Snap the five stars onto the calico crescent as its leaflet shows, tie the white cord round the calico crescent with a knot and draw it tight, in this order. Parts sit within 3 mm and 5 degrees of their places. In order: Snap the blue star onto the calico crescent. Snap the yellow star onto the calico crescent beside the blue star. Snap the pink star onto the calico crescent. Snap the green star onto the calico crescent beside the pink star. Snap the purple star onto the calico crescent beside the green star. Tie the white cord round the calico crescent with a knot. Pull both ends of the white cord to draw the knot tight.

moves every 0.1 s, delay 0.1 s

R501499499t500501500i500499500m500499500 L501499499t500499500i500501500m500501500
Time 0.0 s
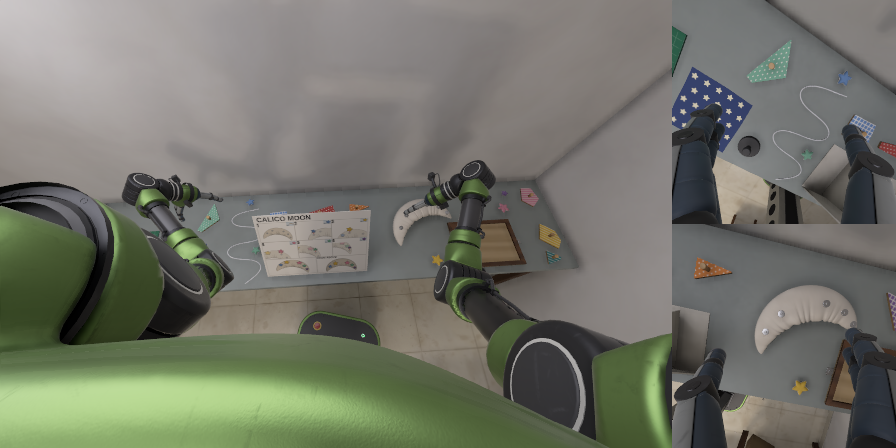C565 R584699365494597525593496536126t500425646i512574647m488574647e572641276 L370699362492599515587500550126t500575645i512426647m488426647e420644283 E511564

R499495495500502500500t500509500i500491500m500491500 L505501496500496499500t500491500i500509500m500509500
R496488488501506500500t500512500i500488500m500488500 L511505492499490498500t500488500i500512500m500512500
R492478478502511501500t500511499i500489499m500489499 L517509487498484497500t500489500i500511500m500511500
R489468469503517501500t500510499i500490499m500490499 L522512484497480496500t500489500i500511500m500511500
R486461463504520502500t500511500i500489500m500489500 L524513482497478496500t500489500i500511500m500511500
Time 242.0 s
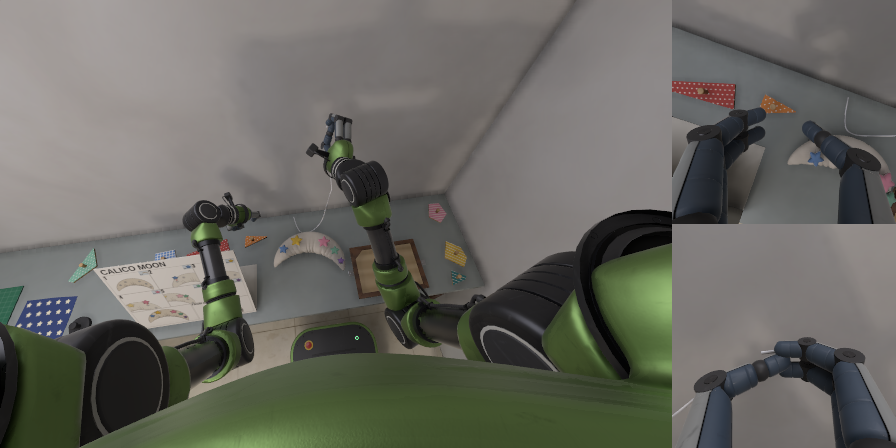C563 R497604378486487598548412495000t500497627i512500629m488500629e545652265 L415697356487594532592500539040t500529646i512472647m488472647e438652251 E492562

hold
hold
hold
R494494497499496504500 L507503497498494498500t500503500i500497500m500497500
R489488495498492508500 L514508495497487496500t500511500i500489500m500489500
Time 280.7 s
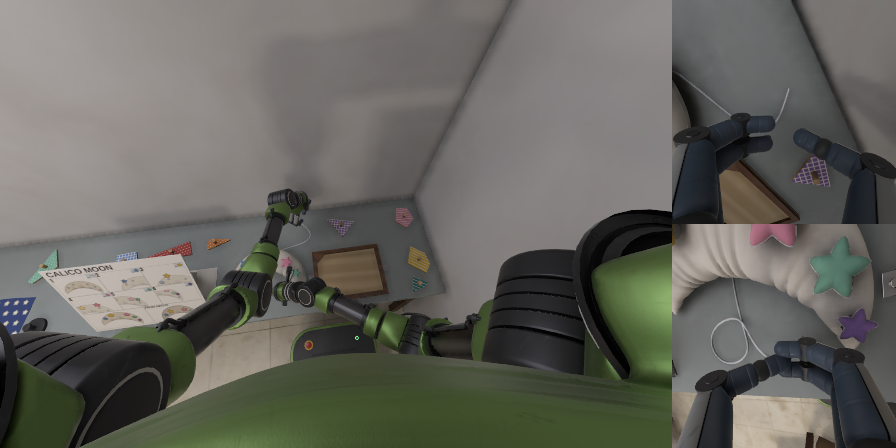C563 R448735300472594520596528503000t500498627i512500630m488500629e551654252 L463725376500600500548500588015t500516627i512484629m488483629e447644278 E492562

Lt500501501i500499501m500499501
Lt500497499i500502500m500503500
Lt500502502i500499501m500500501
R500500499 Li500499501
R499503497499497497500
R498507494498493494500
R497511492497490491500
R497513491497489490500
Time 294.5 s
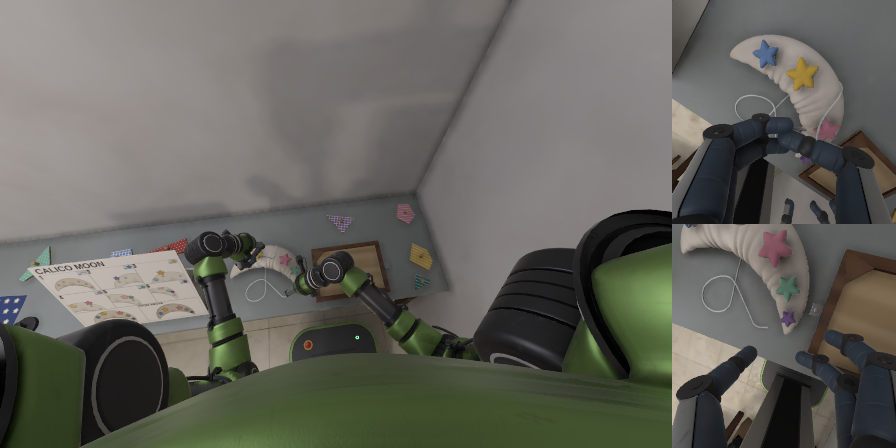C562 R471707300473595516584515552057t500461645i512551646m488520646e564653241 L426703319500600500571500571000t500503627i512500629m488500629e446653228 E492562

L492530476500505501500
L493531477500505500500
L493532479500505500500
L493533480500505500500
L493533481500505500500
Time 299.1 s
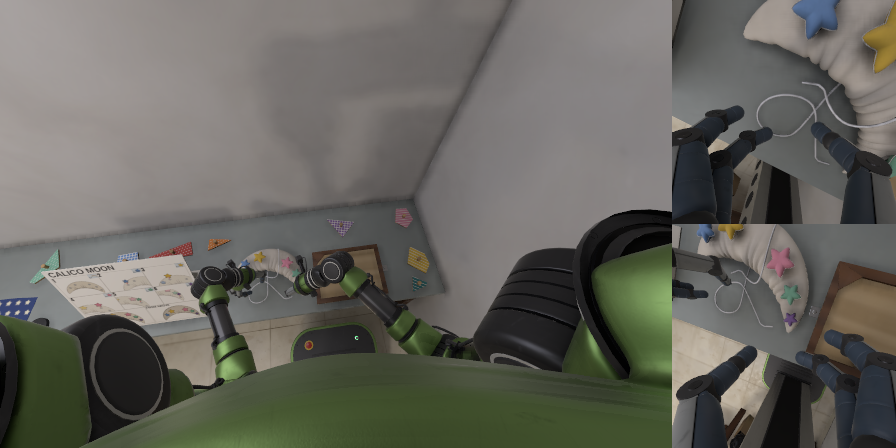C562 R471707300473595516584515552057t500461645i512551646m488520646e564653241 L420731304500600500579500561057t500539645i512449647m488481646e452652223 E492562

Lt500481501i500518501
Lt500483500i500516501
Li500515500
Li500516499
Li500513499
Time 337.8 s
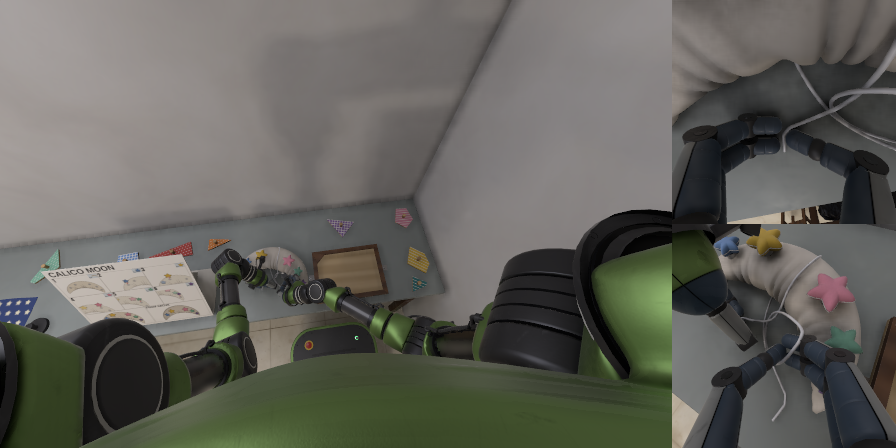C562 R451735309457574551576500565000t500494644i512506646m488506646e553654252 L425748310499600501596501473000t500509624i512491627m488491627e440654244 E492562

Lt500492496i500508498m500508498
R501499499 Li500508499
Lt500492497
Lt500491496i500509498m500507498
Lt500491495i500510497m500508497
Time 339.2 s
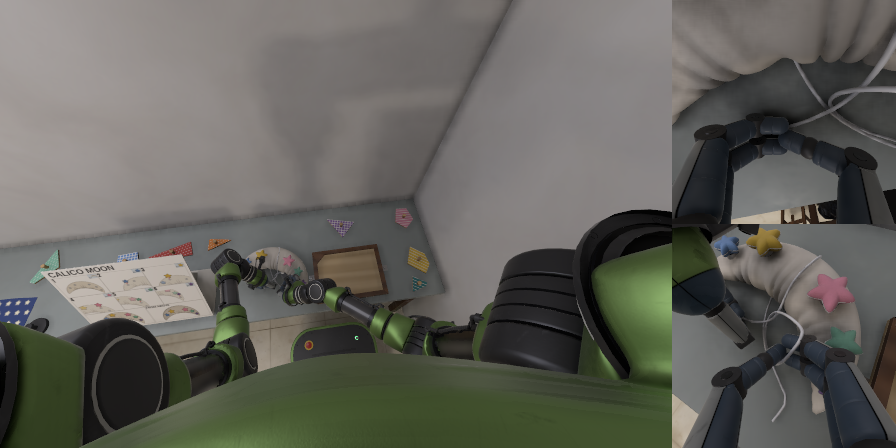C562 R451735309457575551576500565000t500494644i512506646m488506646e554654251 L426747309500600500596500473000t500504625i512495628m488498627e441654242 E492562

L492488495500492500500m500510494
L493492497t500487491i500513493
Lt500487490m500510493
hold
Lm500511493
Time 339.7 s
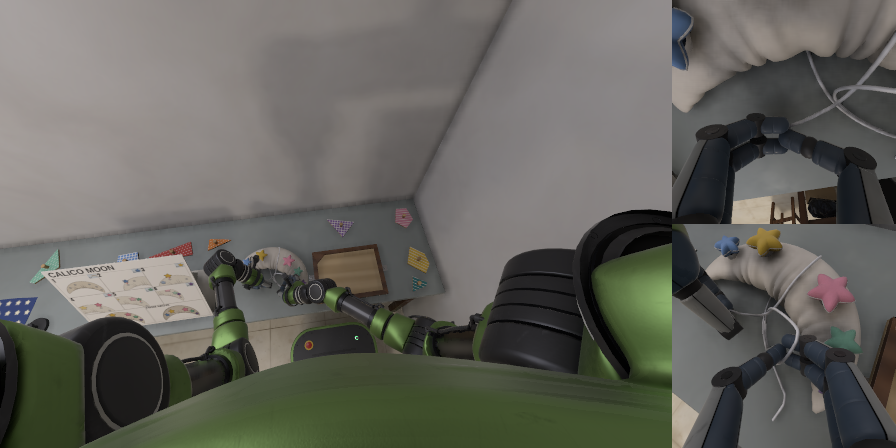C562 R451735309457575551576500565000t500494644i512506646m488506646e554654251 L423743308500600500598500481000t500504626i512496629m488498628e441654240 E492562

L501499499
hold
Rt500483501i500512501m500512501 Lt500486490i500513492
hold
Rt500483501i500513501m500512501
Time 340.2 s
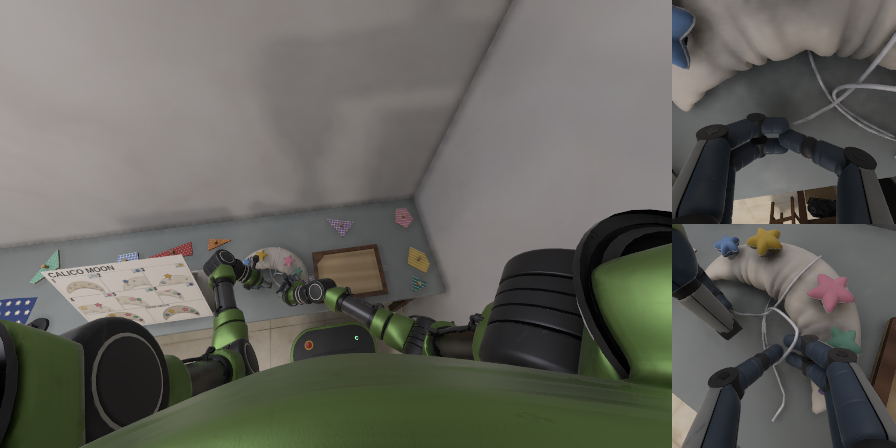C562 R451735309457575551576500565008t500486645i512511646m488511646e554654251 L423743308500600500598500482000t500504626i512496629m488499628e441654240 E492562

Rt500490500i500509500m500509500
Lt500486489i500514492
Ri500503500
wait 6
R501500499
hold
hold
R505492494t500489497i500515497m500514497 L500500499500494500500
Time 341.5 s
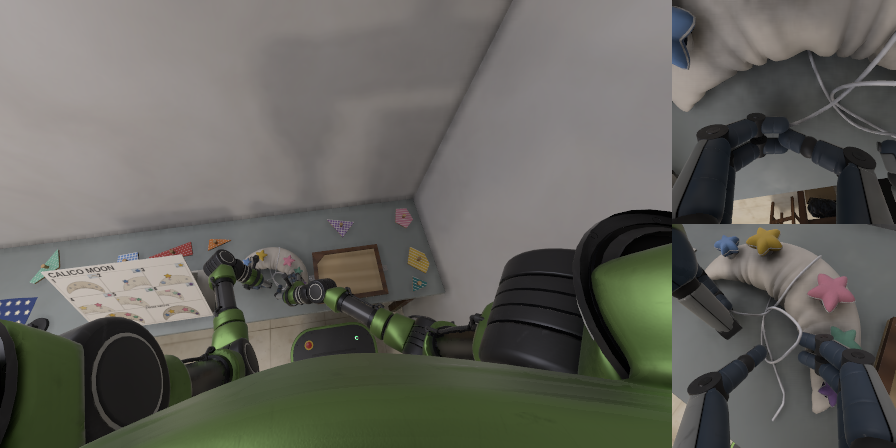C562 R451735309457575551576500565033t500472645i512522647m488523647e554654251 L423743308500600500598500481000t500504626i512496629m488499629e441654240 E492562

R509484490t500494485i500510484m500509484 L500500499500487500500
R512479485498503499500t500497485 L500500499500482500500
R513480483495507498500t500504489i500499489m500499489 L501499499501480500500
R511487484491513497500t500508495i500493496m500493496 L501499500501480500500
R507494487489516496500t500509498i500490499m500489499 L500499499501480500500
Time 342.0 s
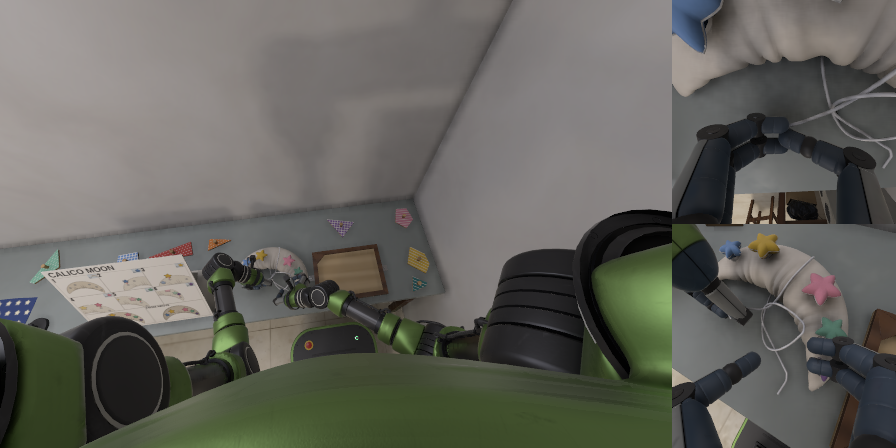C562 R455729304460577550579501562043t500469631i512530631m488529631e559653248 L423743308500600500600500501000t500504626i512496629m488499629e442654238 E492562

R504499490487518496500t500512500i500488500m500488500 L500499499500479500500
R503501491487519495500t500503499i500498499m500498499 L500499500500479500500
R503503491487520495500t500510495i500493497m500494497 L500500500500480500500
R503504491487520495500t500502499i500499499m500499499 L500500499501483500500
R504504491486520495500t500508497i500494498m500493498 L500499499501488500500
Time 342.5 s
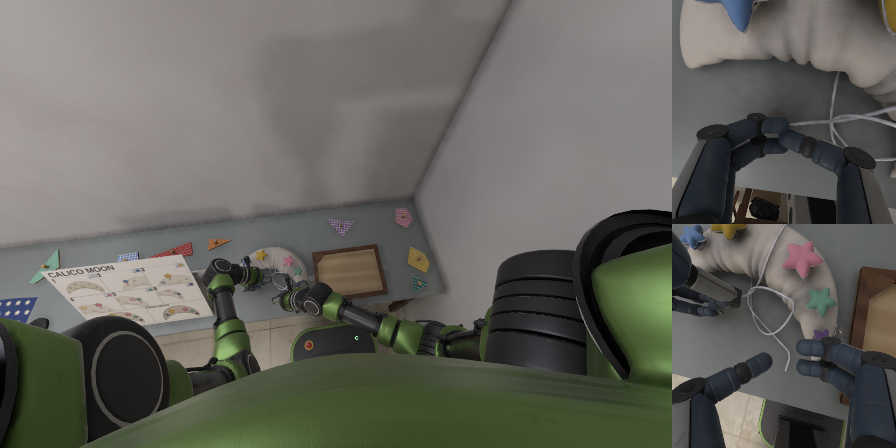C562 R457729300477587544592504539019t500482627i512518629m488518629e560653248 L423743308500600500596500529000t500504626i512496629m488499629e445654234 E492562

R504504491486520495500t500500503i500499502m500499502
R504503491486520495500t500502500i500498500m500498500
R503504492486519495500t500507496i500494498m500494498
R503506493486519496500t500499501i500500501m500501501
R502508495485518496500
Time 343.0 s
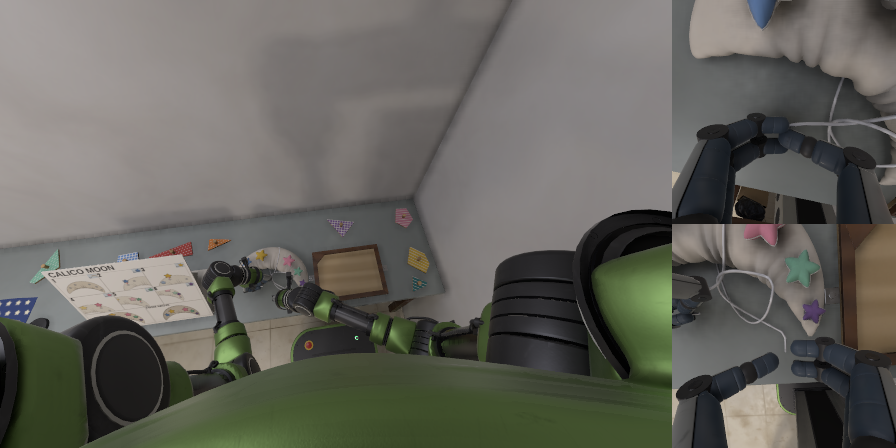C562 R459731297494595529599503512008t500488626i512513628m488513628e556654250 L422743308500600500593500537000t500504626i512496629m488499629e446654232 E492562

R502511498484518498500
R502514500483517499500
R501517502483516500500
R501517504485514501500
R500512503489509501500
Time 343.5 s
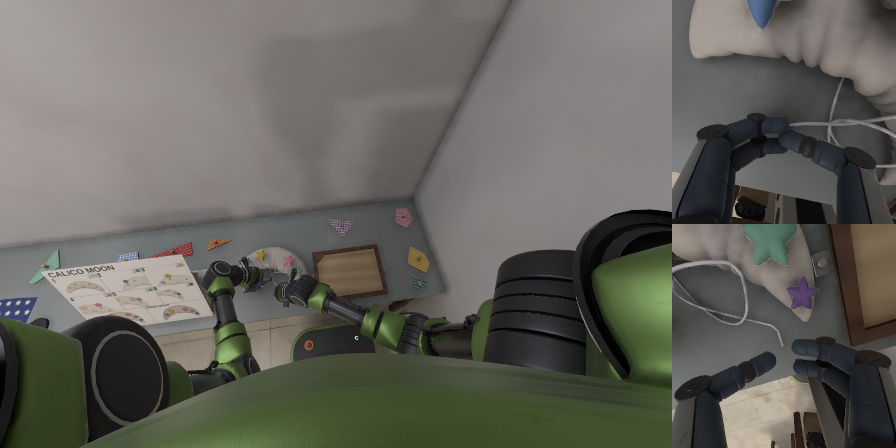C562 R459737296501600507599500488015t500484629i512516631m488516631e550654253 L422743308500600500593500537000t500504626i512496629m488499629e446654232 E492562

hold
hold
hold
hold
R500506501500501500500
R499512503500502500500
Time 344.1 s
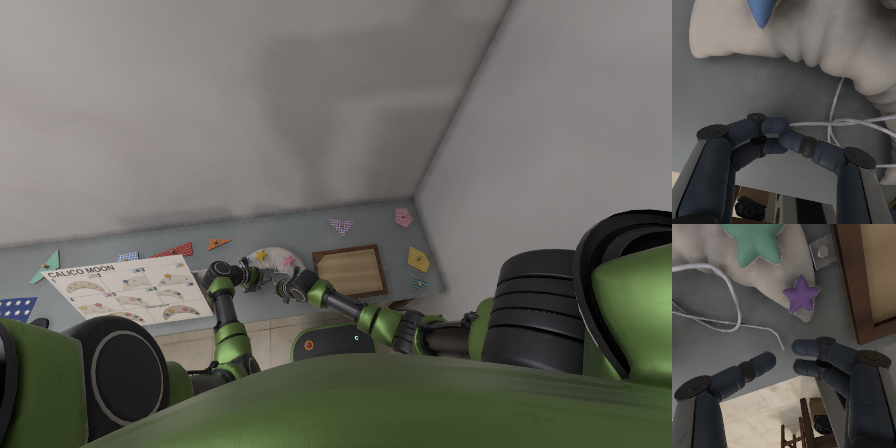C562 R459739296500600500598500482015t500484629i512516631m488516631e548654255 L422743308500600500593500536000t500504626i512496629m488499629e446654232 E492562

R498517504500503500500
R498517504501503500500
R499516503
R500514503
R501513502
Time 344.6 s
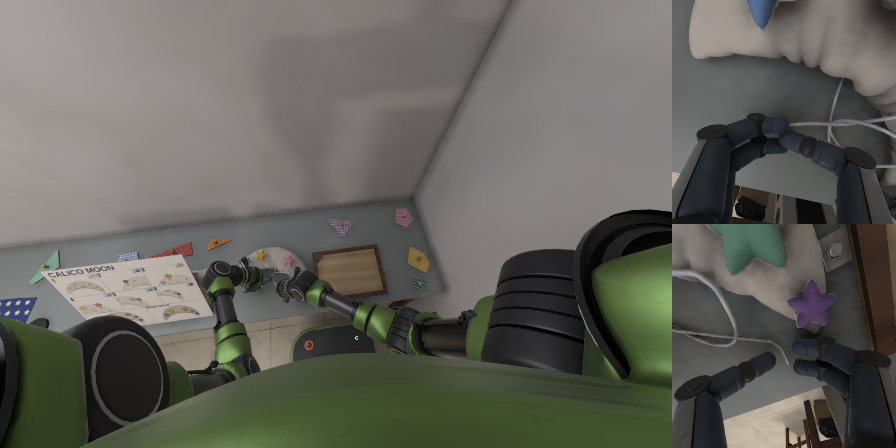C562 R458746298501600500598499479015t500484629i512516631m488516631e544653256 L423743308500600500593500536000t500504626i512496629m488499629e446654232 E492562

R501511502
R502510502t500498502
hold
Rt500496503
Rt500495504
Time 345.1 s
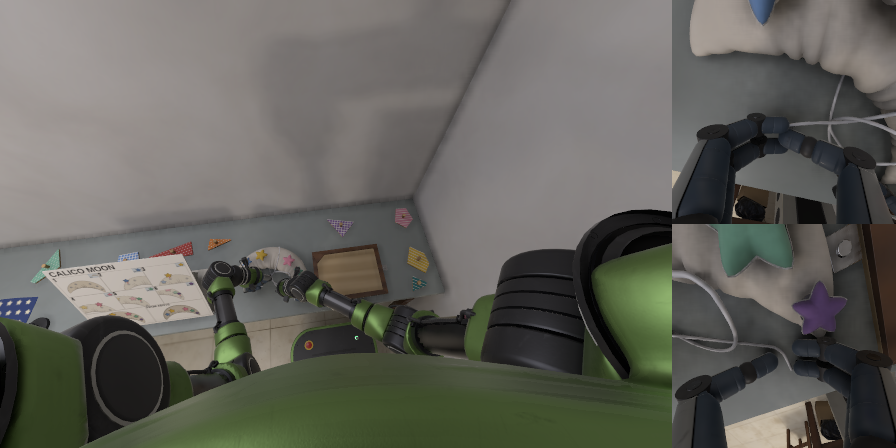C562 R457747300500600501598500478013t500486627i512516630m488516629e542653258 L422743308500600501593500536000t500504626i512496629m488499629e445654233 E492562

hold
Rt500494505i500500502m500500502
Rt500501503i500496501m500496501
Rt500502503
Ri500496501m500496501
Rt500502502i500496501m500496501
Rt500502502i500496501
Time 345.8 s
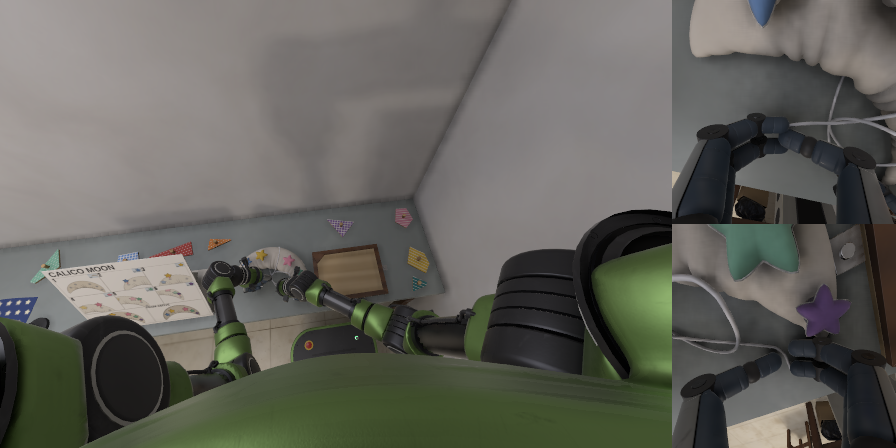C562 R457747300500600501598500478006t500489627i512512629m488512629e542653258 L422743308500600500593500536000t500504626i512496629m488499629e446654233 E492562

Rm500497501
R505508498t500502503i500497502m500497502
Ri500497502m500497502
Rt500502503i500497502m500497502
Rt500502502i500496501m500496501
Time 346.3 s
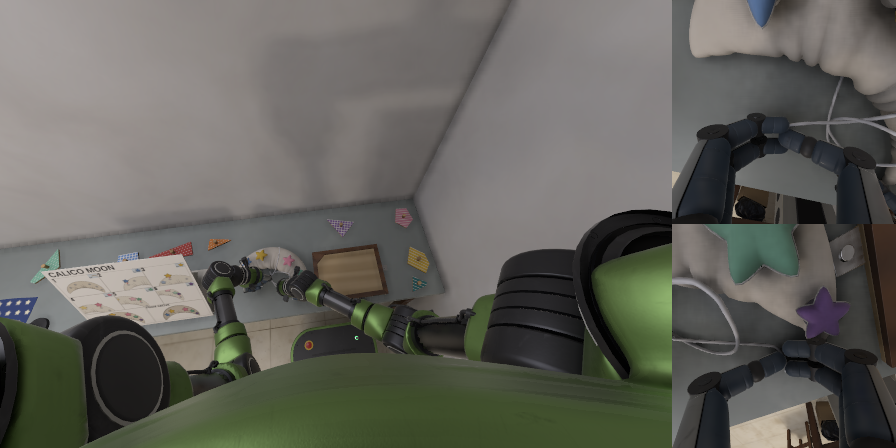C562 R457747300500600501598500478000t500493627i512507630m488507630e542653258 L422743308500600500593500536000t500504626i512496629m488499629e445654233 E492562

Rt500502502i500496501m500496501
Rt500502502i500496501m500496501
Rt500502502i500496501m500496501
Rt500503502i500496501m500496501
hold
R505509497499500499500t500499501i500499500m500499500
Rt500506496i500494496m500494496
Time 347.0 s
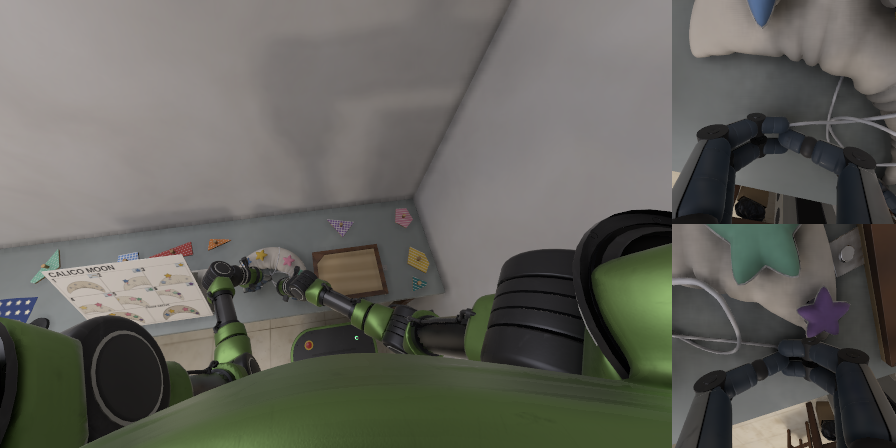C562 R457747300500600501598501478000t500496629i512503631m488503631e542653258 L422743308500600500593500536000t500504626i512496629m488499629e445654233 E492562

Rt500512491i500488493m500489493
Rt500517487i500485491m500486491
hold
Ri500487492
Rt500515489
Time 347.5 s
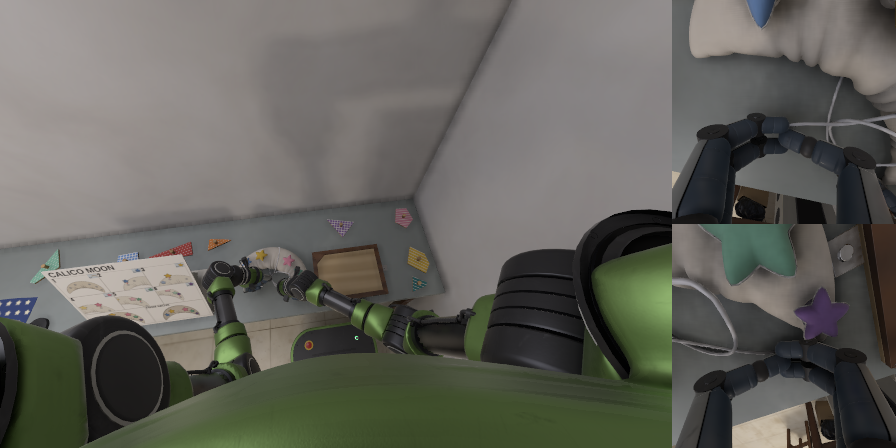C562 R457747300500600500598500478000t500498626i512501628m488502628e542653258 L422742308500600500593500536000t500504626i512496629m488499629e445654232 E492562

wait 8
R503501497
R503495496
R504488494500498500500
R504482494500495500500
R505479493500491500500
R505481492500489500500
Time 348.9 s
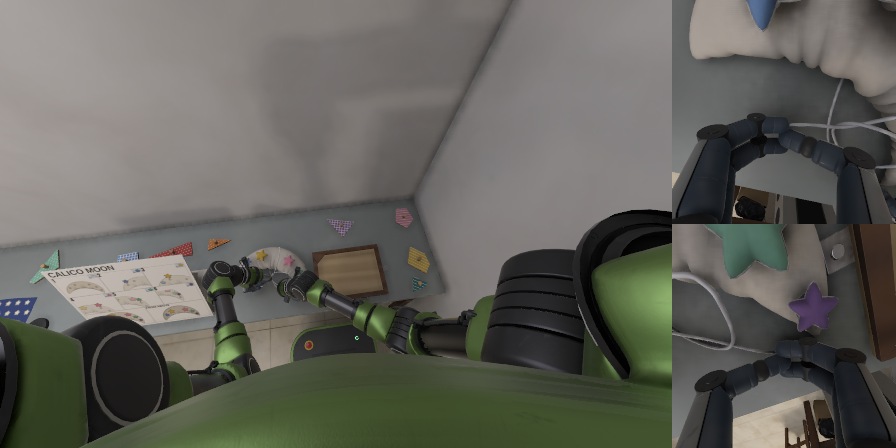C563 R459745298500600500598500480000t500498627i512501629m488501629e545653256 L423743308500600500593500536000t500504626i512496629m488499629e446654232 E492562

R504486494
R502492497500495500500
hold
hold
hold
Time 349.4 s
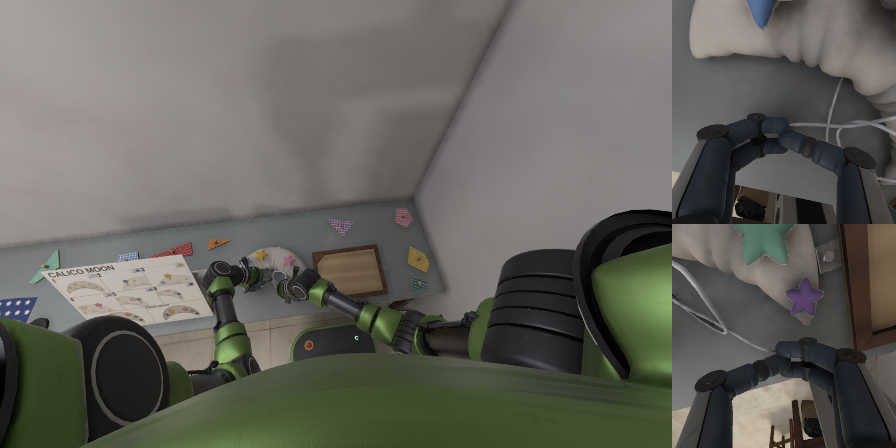C562 R460740296500600500600500490000t500498627i512501629m488501629e547654255 L422743308500600500593500537000t500504626i512496629m488499629e446654232 E492562

hold
R502492504500500499500 L499501500500495500500
R503482510500500497500 L497503502500491500500
R504471517500500495500 L495504503500487500500
R504464521501500493500 L494504503500486500500
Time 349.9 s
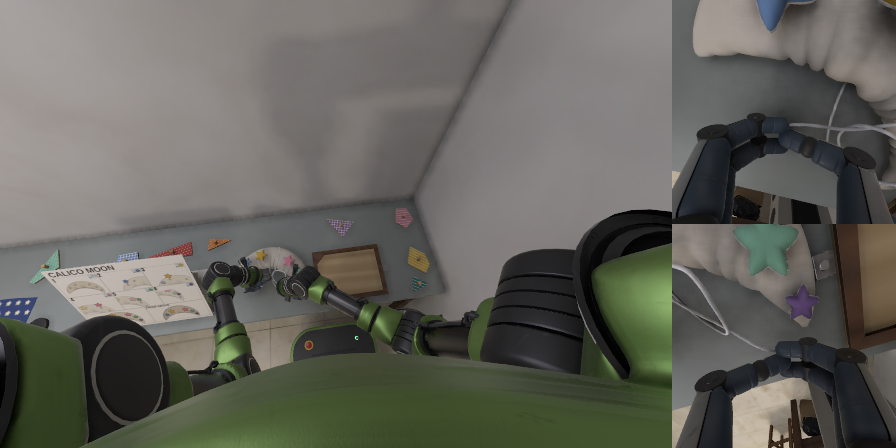C562 R460736298502600500600498490000t500498627i512501629m488501629e547654255 L422743308500600500591500542000t500504626i512496629m488499629e446654232 E492562

R505460523501500492500 L494503502500485501500
R505458525501500491500 L495503502500486501500
R505458526501499491500
R505459527501498491500 L499501501
R505462530501494491500 L500500500
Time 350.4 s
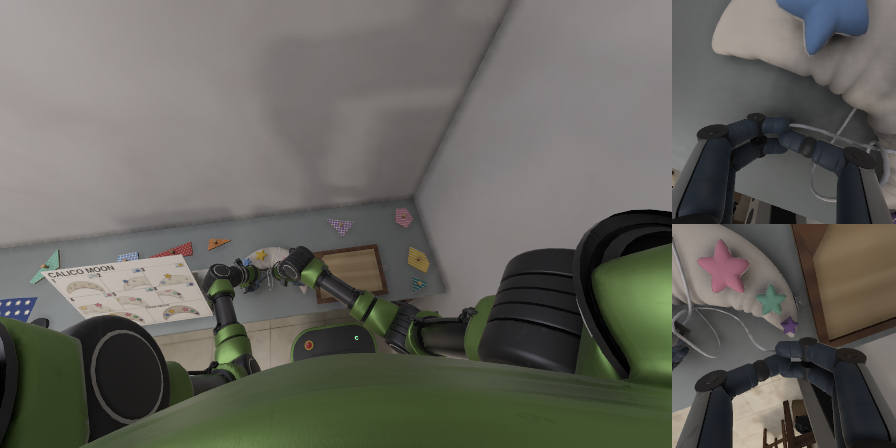C562 R462720308513599501599487491000t500498627i512501629m488501629e544653258 L420745309500600500582500557000t500504626i512496629m488499629e446654232 E492562

R504464533501490491500
R504469536501485491500
R503473537501482491500
R502479537501479492500 L500499499500499500500
R502483536500478493500
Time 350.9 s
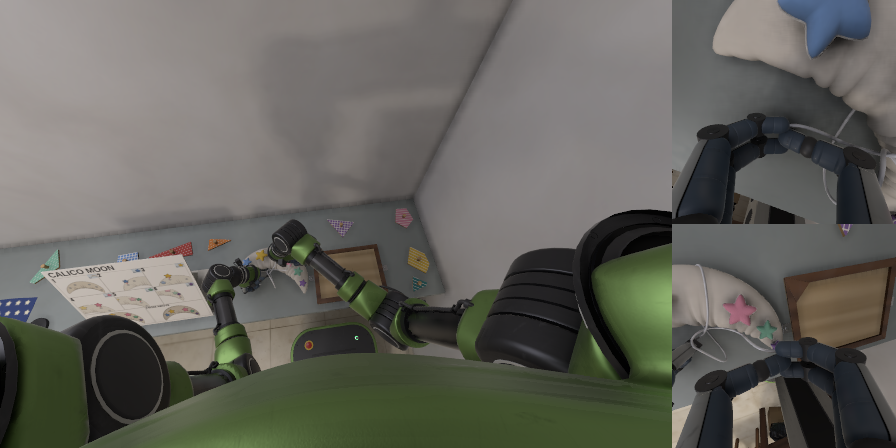C562 R464707322524597506597475507000t500498627i512501629m488501629e536651265 L420745309500600500582500558000t500504626i512496629m488499629e446654232 E492562

R502487535500477493500
R503489535500477493500
R506490536501477493500
R510490538501478493500
R514491539502480493500
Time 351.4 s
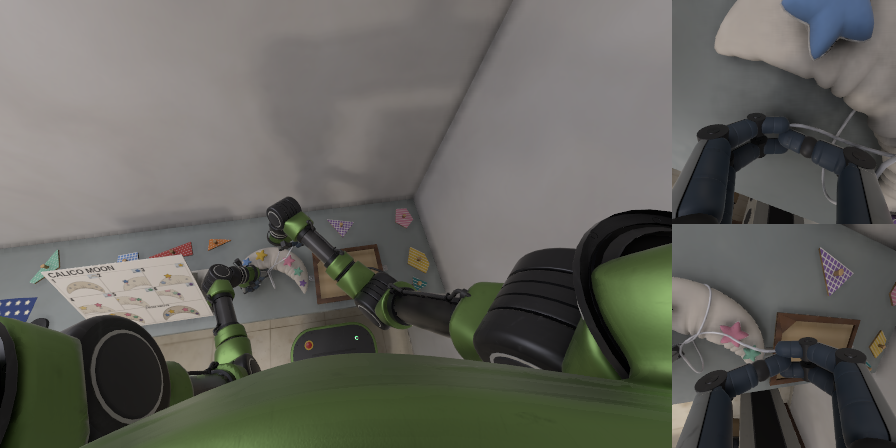C563 R465702338531594515586466537000t500498627i512501629m488501629e527647275 L420745309500600500581500558000t500504626i512496629m488499629e446654231 E492562

R518493538502483494500
R522495536502487494500
R526496534502490495500
R528497532503493495500
R529498531503494496500
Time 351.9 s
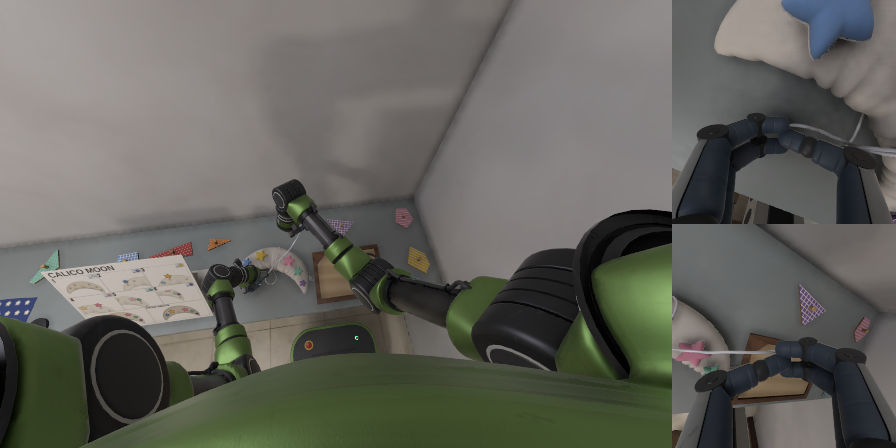C563 R473700353534591524573458553000t500498627i512501629m488501629e524644283 L420745309500600500581500558000t500504626i512496629m488499629e446654231 E492562

R527498527503495496500
R522498522503496497500
R515498514
hold
hold
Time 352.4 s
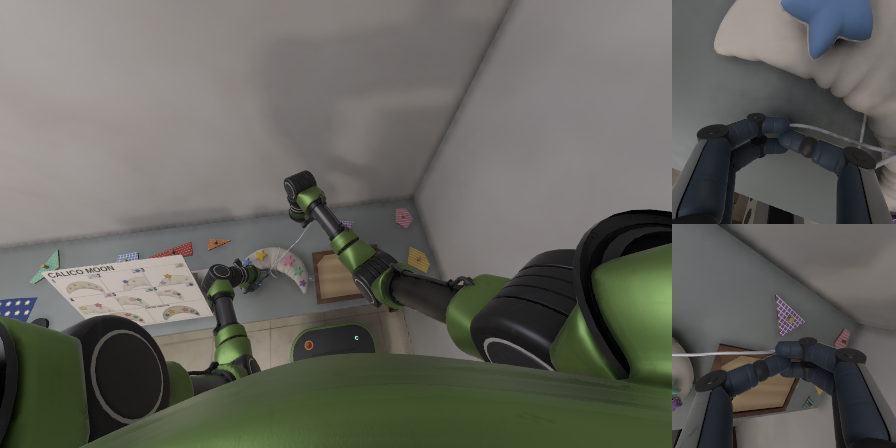C563 R482699363536588530568453556000t500498627i512501629m488501629e526643287 L419745309500600500581500558000t500504626i512496629m488499629e446654231 E492562

hold
hold
L501500500
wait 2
L501499499
hold
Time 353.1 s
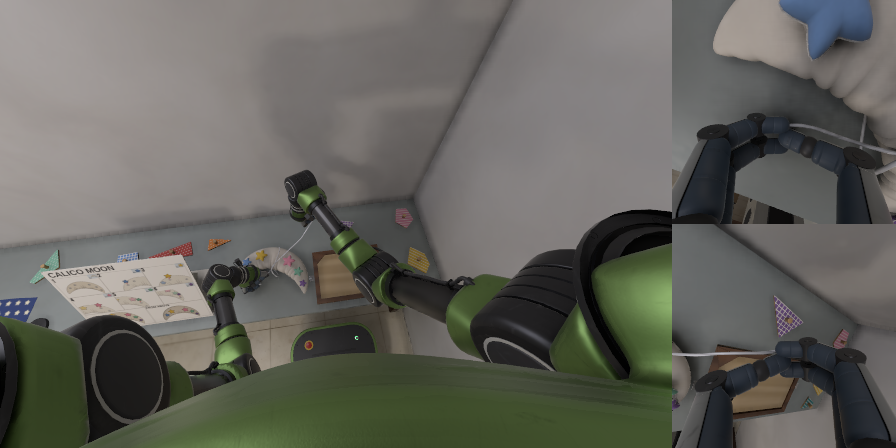C563 R482699363537588530568453556000t500498627i512501629m488501629e526643287 L420745309500600500581500558000t500504626i512496629m488499629e446654231 E492562

hold
R505500503
R512500508500500499500
R518499514501500499500
R523499517
R525498518502500499500
R525498518
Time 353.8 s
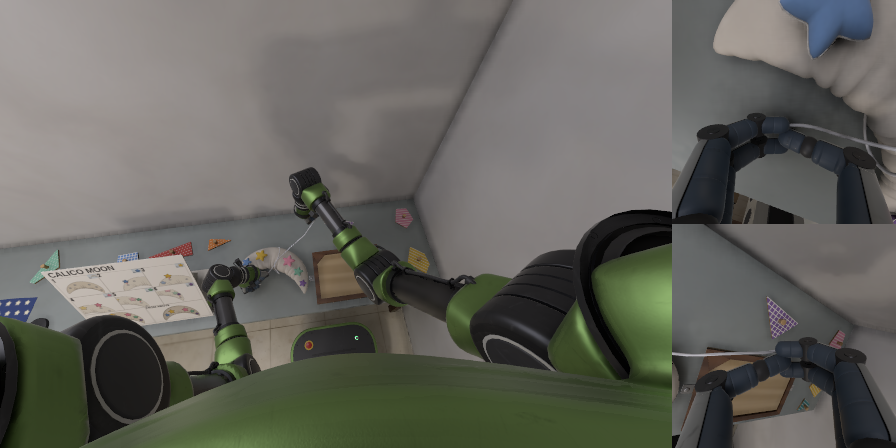C563 R487699367537588531568452555000t500498627i512501629m488501629e527642289 L420745309500600500581500558000t500504626i512496629m488499629e446654231 E492562

R523498517501500498500
R519498515
R517497513
R516497511
R515497510
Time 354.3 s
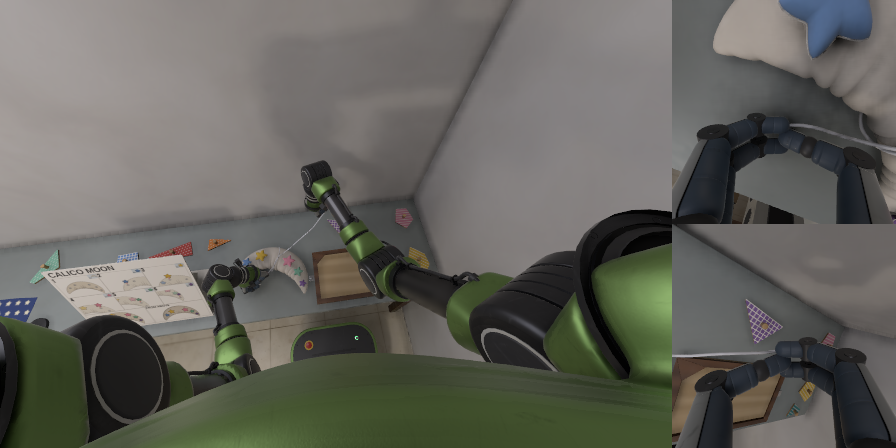C563 R495699374539587532567450555000t500498627i512501629m488501629e529642291 L420745309500600500581500558000t500504626i512496629m488499629e446654231 E492562

R515497510
R511497507
hold
R503498502501500500500
hold
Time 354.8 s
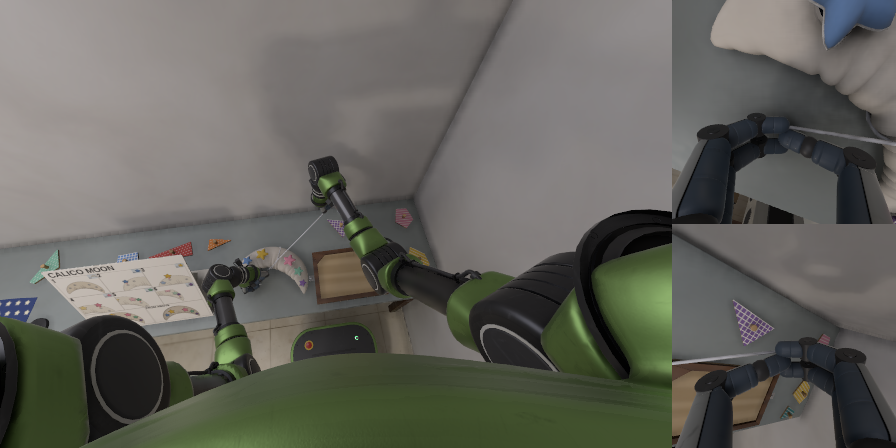C563 R500698378539587531567450555000t500498627i512501629m488501629e530641293 L420745309500600500581500558000t500504626i512496629m488499629e446654231 E492562

hold
hold
R503498501
R505497503
R507496504
R507496505
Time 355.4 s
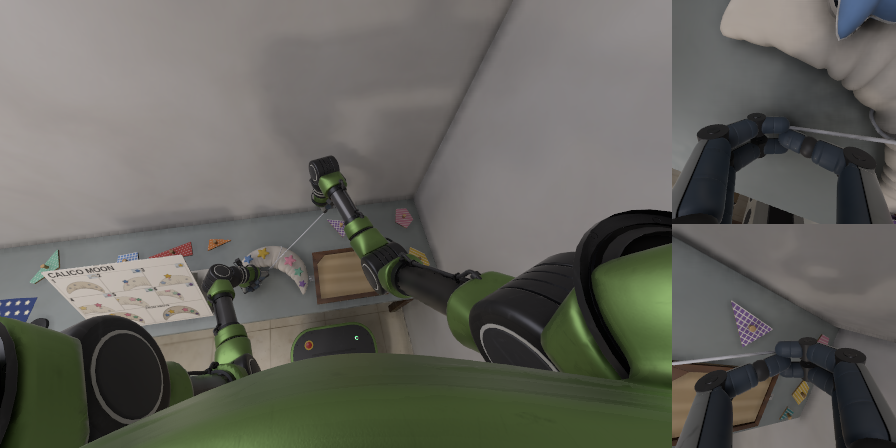C563 R501698378539586532567450555000t500498627i512500629m488501629e531641293 L420745309500600500581500558000t500504626i512496629m488499629e446654231 E492562

R506496504
hold
hold
hold
hold
